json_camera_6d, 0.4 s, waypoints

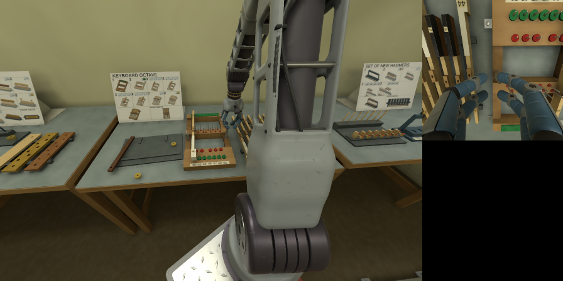R 99 -83 717, -1 73 68, -99 7 -8, 16, tips 18 -16 147, 18 16 147, -18 16 146, -18 -16 147. Base. Head -35 43. Camera 542, 0 -74 -68
{"arm": {"position": [0.099, -0.083, 0.717], "rotation": [0.105, 0.675, -0.731, -0.994, 0.067, -0.081], "gripper": 0.016, "thumb": [0.018, -0.016, 0.147], "index": [0.018, 0.016, 0.147], "middle": [-0.018, 0.016, 0.146], "ring": [-0.018, -0.016, 0.147]}, "base": [0.000, 0.000, 0.000], "head": [-0.614, 0.742]}

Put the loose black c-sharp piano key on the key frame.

{"arm": {"position": [0.231, -0.033, 0.687], "rotation": [0.113, 0.668, -0.736, -0.994, 0.079, -0.082], "gripper": 0.017, "thumb": [0.018, -0.016, 0.147], "index": [0.018, 0.016, 0.147], "middle": [-0.018, 0.016, 0.146], "ring": [-0.018, -0.016, 0.147]}, "base": [0.000, 0.000, 0.000], "head": [-0.614, 0.742]}
